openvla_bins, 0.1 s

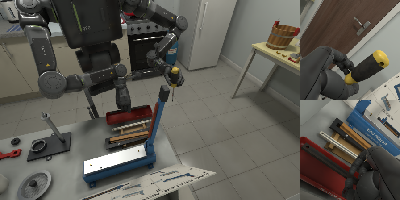R -122 59 842, 1 74 67, 25 65 -72, 1, tips 18 35 106, 18 58 108, 6 45 63, -10 43 55, -22 42 51. L 114 -79 709, -4 81 -58, -100 -2 4, 20, tips 15 -29 124, 24 -63 125, 6 -65 125, -10 -43 56, -22 -42 51. Base. Camera 659, -1 -74 -68

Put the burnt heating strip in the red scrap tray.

128 130 129 128 128 128 1 128 128 128 128 128 128 128 128 128 128 128 128 128 128 128 128 128 128 128 128 128 15 128 128 128 128 128 128 128 128 128 128 128 128 128 128 128 128 128 128
